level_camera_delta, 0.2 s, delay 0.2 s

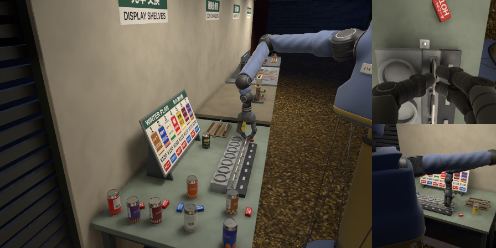R 380 714 1508, 8 100 -1, 93 -8 -36, 0, tips 0 -10 174, 15 10 176, -15 11 176. Base. Camera 797, -1 38 92, 100 1 0

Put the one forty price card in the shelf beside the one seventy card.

R500502500t500499500i500499500m500499500 B500500500
